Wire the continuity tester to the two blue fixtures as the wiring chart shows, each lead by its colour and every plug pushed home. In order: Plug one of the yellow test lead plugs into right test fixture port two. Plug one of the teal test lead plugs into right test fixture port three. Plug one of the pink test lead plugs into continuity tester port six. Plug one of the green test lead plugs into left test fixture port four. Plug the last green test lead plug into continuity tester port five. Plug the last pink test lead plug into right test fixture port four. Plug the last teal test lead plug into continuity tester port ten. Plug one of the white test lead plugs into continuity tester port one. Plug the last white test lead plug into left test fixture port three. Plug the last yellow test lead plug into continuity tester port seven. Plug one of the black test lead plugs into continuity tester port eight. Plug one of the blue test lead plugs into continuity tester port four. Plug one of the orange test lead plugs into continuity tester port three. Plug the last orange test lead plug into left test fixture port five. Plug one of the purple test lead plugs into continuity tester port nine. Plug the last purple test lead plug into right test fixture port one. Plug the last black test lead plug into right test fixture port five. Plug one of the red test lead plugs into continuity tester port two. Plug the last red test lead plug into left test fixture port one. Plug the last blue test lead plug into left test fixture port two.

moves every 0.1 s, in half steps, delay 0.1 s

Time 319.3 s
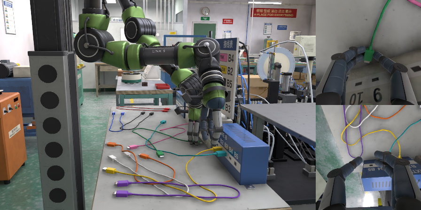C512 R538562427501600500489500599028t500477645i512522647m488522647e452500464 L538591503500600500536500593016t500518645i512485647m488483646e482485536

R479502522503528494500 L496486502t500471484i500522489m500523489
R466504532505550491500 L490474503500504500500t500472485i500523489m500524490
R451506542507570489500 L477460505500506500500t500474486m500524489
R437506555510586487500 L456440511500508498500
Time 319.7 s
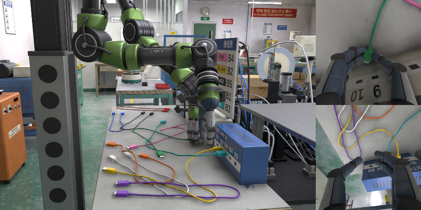C512 R534563431505600502511498599028t500477645i512522647m488522647e448500465 L537588503500600500537500593014t500515644i512485647m488483646e478488540

R423508567512596487500 L435420518i500524488
R411510584514602488500 L412406530500502500500
R401514599514604488500 L394400542500496500500
R396520608516604488500 L383408554500488502500
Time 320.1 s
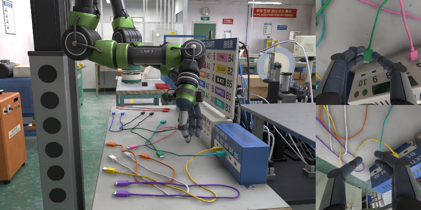C512 R524564441514599503555490583028t500477645i512522647m488522647e442499465 L528577506500600500539500592014t500515644i512485646m488483646e467495549

R394524614519602490500 L377420568500482502500
R394530612521602494500 L379438584500478500500
R396532610524602501500 L381452598500476500500
R396534606523604507500 L390464614496476498500
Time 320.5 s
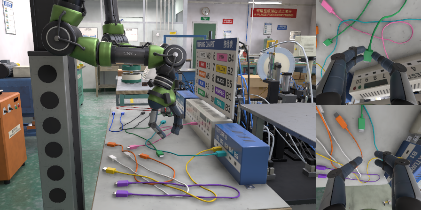C512 R508568459522598502589479540028t500477645i512522647m488522647e428495462 L509565517501600499531500595014t500515644i512485646m488483646e451500565

R399534605523604513500 L399474623494476497500
R406530597522604517500 L413482635496474498500
R414526592520604521500 L430488643500470502500
R430522582518604520500 L452498649503466504500
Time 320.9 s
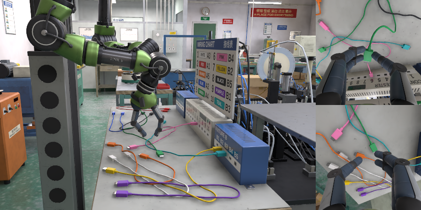C512 R493574475518598501597483483028t500477645i512522647m488522647e420491455 L494561536503600497517503598014t500515644i512485646m488483646e436499584

R443520576515604522500 L471508654505466505500
R454518565512602522500 L487520654503466504500
R461518556510594521500 L497528655504470502500
R466522544506576519500 L506534654502474500500
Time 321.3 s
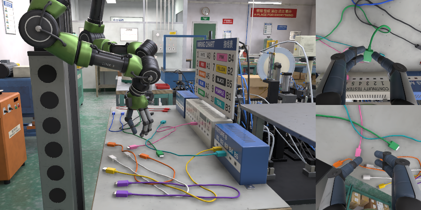C512 R483577487507600500574495433028t500477645i512522647m488522647e417489449 L489562561500600498499502600014t500515644i512485646m488483646e420495591

R474528533502556514500 L514534653502480500500
R483524520499534508500 L534530649t500475487
R491514509500518504500 L555526644500494498500
R498506504 L580522635500498498500
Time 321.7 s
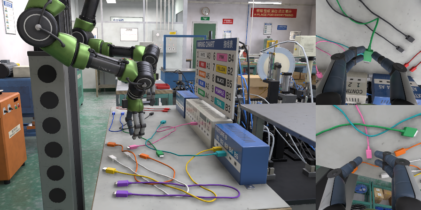C512 R479581491499600500551500414028t500477645i512522647m488522647e417489444 L492567584500600497488502599014t500516644i512485646m488483646e410493577

L597520629500500498500
L605522617500502498500
L600528607498502500500
L584536587498504500500
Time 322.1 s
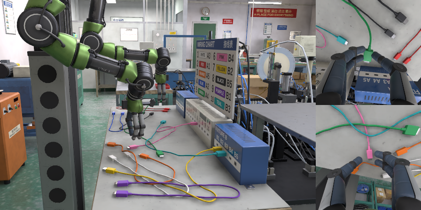C512 R479581492499600500549500413028t500477645i512522647m488522647e418489443 L507571604500600496488504599014t500516644i512485646m488483646e424498567

L567538564498506498500
L542528539498506498500
hold
hold
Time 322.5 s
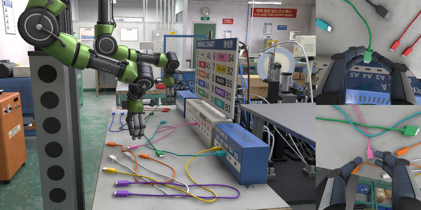C512 R479581492499600500549500413028t500477645i512522647m488522647e418489443 L517577614501600494491506599014t500516644i512485646m488483646e440500570

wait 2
Lt500475488i500525488m500525489
hold
R500500498 L500500500
hold
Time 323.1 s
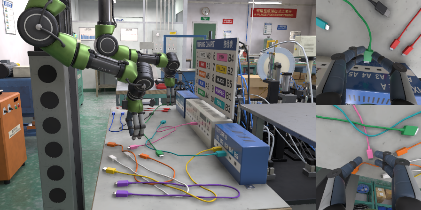C512 R479581492499600500549500413028t500477645i512522647m488522647e418489443 L518577614501600494491506599014t500516644i512485646m488483646e440500570

L500500498
hold
R500500500
hold
hold
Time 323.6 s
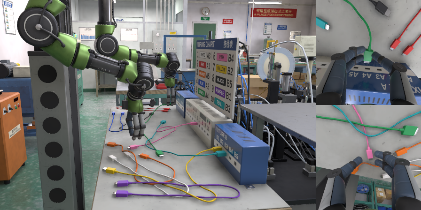C512 R479581492499600500549500413028t500477645i512522647m488522647e417489444 L518577614501600494491506599014t500516644i512485646m488483646e440500570

L504502500500498500500
L514508504500494500500
L522514505498488500500
L528518505498486500500
L530516506498486500500
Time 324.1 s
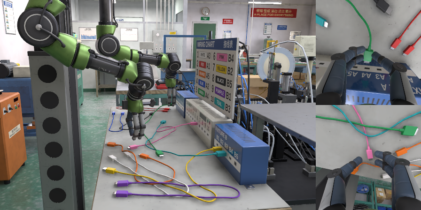C512 R479581492499600500549500413028t500477645i512522647m488522647e418489444 L519578614501600494488506599014t500516644i512485646m488483646e442500571

L528512503498490500500
L526506503
L520504502
L520500502
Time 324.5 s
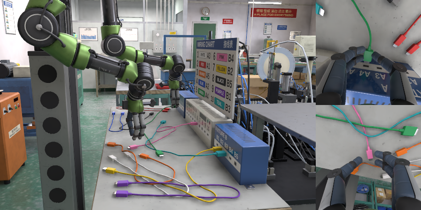C512 R479581492499600500549500413028t500477645i512522647m488522647e418489444 L524580615502600493482508598014t500516644i512485646m488483646e448500573

L516500502
L518498502
L518498502i500525487
L518498502
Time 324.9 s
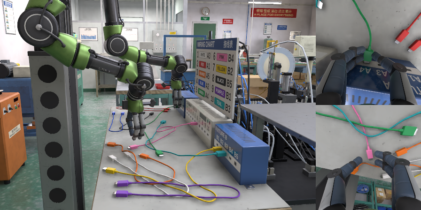C512 R479581492499600500549500413028t500477645i512522647m488522647e418489444 L527581615502600493482508598014t500516644i512485646m488483646e451500574

L520498502
L520498502
L520498502500504498500
L520498502500506498500
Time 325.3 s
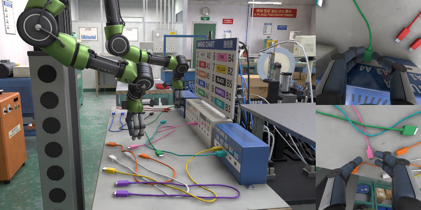C512 R479581492499600500549500413028t500477645i512522647m488522647e418489444 L528581615501600492481508598014t500516644i512485646m488483646e453500575

L522498503500508498500
L522498503500508498500
L522498503500508498500
L522498503t500472485i500522490m500522490
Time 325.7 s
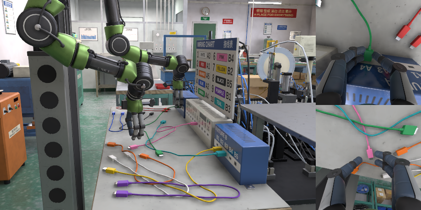C512 R479581492499600500549500413028t500477645i512522647m488522647e418489444 L529581616501600492485508599014t500516644i512485646m488484646e453500575

L522498503
L522498503500502500500
hold
hold
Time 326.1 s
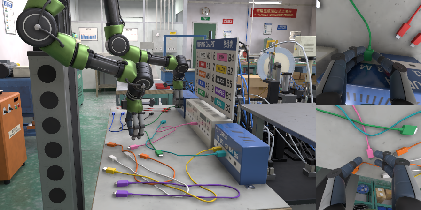C512 R478581492499600500549500413028t500477645i512522647m488522647e418489444 L529581616501600492488508599014t500516644i512485646m488484646e453500575

hold
hold
R509486493502490498500 L510498499t500485494i500512496m500512496
R514470486505478495500 L500498498t500501500i500501500m500501500
R519464474504456486500 Lt500501500i500499500m500499500
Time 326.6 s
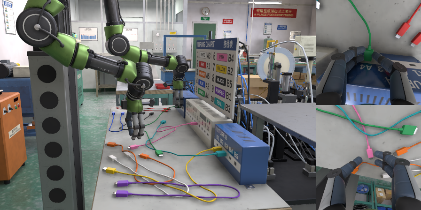C512 R479581491499600500550500413028t500477645i512522647m488522647e417489444 L529581616501600492489508599015t500516644i512485647m488484646e453500575

R523464462502434482500 L500498498t500502500i500498500m500497500
R522468452499416478500 L500492498
R523468442495404477500 L500486498
R532468431490398479500 L500474500
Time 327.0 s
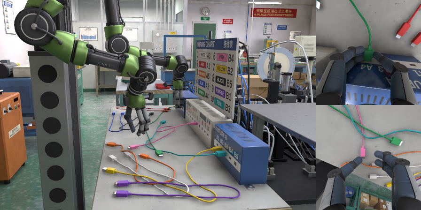C512 R482575486508600503574496433028t500477645i512522647m488522647e414488449 L529580615501600492489508599020t500519645i512482647m488482647e452500575

R544466423486396478500 L498464500
R557464414482396480500 L496456500t500499500
R568460407478398481500 L491454495
R574456402476398485500 L480456483502506500500i500499500
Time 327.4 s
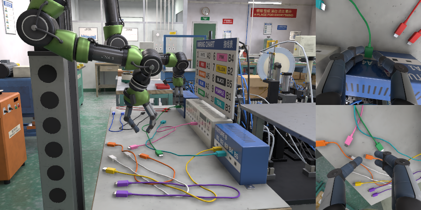C512 R489570475519598506597482483028t500477645i512522647m488522647e414489455 L529576615501600492489508599020t500519645i512482647m488480647e451500574

R577454396473398491500 L470458462504514502500t500501501i500498500
R576450390474400501500 L464464429507526505500t500502501
R572448388473402509500 L462470395509538507500t500502501
R570444384476404517500 L464480365507546507500t500502500
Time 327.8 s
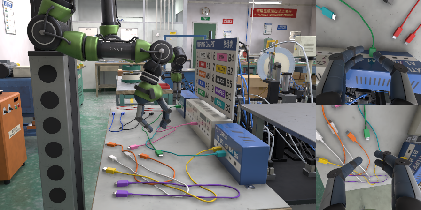C512 R501563460522597506589477539028t500477645i512522647m488522647e419492462 L525569611500600494495506600021t500519645i512481647m488480647e444500572

R568440383477404521500 L466490345505550507500i500499500
R566442387481402522500 L472500335500550504500
R563448397484398518500 L476504330496550502500
R557458412486398514500 L478504328494550499500
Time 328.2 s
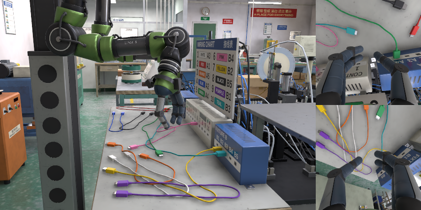C512 R513553440509600505552492585028t500477645i512522647m488522647e434497467 L520567584495600499524502597024t500521645i512480647m488480647e432499574

R551466428487400510500 L479500326492552497500
R539474442489414505500 L475498326492552497500
R530480453492430503500 L473496325492554497500
R520486470494456499500 L469496327492554497500
